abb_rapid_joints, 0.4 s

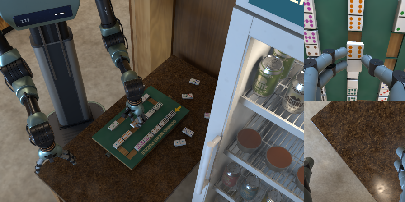R joints 33 -15 57 -12 -91 -82, 579 -107 110, 0 0 -100, 0 100 0, 126, tips 0 -75 146, 12 74 147, -12 74 147. L joints 4 6 92 7 -96 30, 442 276 65, 0 0 -100, -87 -50 0, 21, tips 0 20 145, 12 -19 146, -12 -19 146. Torso joints 823. Base. Camera 1368 40 1398, -59 20 -78, 32 95 0
T_ROB_R: MoveAbsJ [33.2,-14.5,57.0,-12.1,-91.0,-82.1], vmax, fine, tool0;
T_ROB_R: g_MoveTo 126.1;
T_ROB_R: Set_thumb [0.0,-74.9,145.6];
T_ROB_R: Set_index [11.5,73.7,146.7];
T_ROB_R: Set_middle [-11.5,73.7,146.7];
T_ROB_L: MoveAbsJ [4.2,6.4,91.9,6.5,-96.1,30.3], vmax, fine, tool0;
T_ROB_L: g_MoveTo 21.3;
T_ROB_L: Set_thumb [0.0,19.8,145.2];
T_ROB_L: Set_index [11.5,-18.7,146.5];
T_ROB_L: Set_middle [-11.5,-18.5,146.5];
Set_torso [823.2];
Set_base [0.0,0.0,0.0];

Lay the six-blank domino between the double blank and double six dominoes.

T_ROB_R: MoveAbsJ [33.2,-14.5,57.0,-12.1,-91.1,-82.1], vmax, fine, tool0;
T_ROB_R: Set_index [11.5,73.6,146.8];
T_ROB_R: Set_middle [-11.5,73.6,146.8];
T_ROB_L: MoveAbsJ [5.3,4.6,85.9,4.7,-91.2,29.7], vmax, fine, tool0;
T_ROB_L: g_MoveTo 6.5;
T_ROB_L: Set_thumb [0.0,11.8,142.2];
T_ROB_L: Set_index [11.5,-12.7,144.5];
T_ROB_L: Set_middle [-11.5,-12.5,144.5];
Set_base [0.0,-0.1,0.0];
